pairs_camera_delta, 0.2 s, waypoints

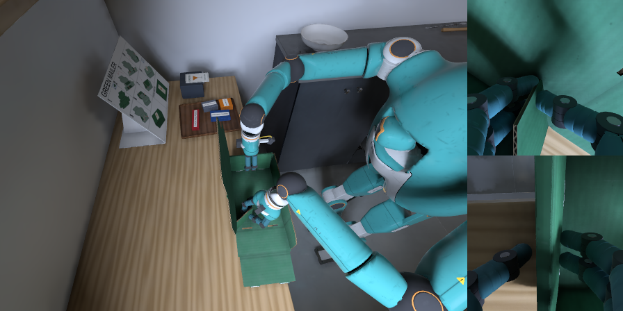R 54 24 824, 0 59 80, 16 79 -59, 25, tips 0 -21 145, 12 21 147, -12 20 147. L 56 199 713, -36 53 77, 57 78 -27, 0, tips 0 -1 138, 12 -13 146, -12 -11 147. Base. Camera 1508, 0 -60 -80

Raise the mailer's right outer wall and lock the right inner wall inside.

R: position x=-2 y=+2 z=+3 rotation rx=+0.8 ry=-0.3 rz=-0.1 grip=-5 thumb thumb_x=+0 thumb_y=+4 thumb_z=+1 index index_x=+0 index_y=-2 index_z=+0 middle middle_x=+0 middle_y=-1 middle_z=+0 | L: position x=+4 y=+17 z=+19 rotation rx=-1.1 ry=+1.5 rz=-1.2 thumb thumb_x=+0 thumb_y=-7 thumb_z=-2 index index_x=+0 index_y=+20 index_z=-7 middle middle_x=+0 middle_y=+18 middle_z=-8 | base forward=+1 left=+0 turn_left=+0.0
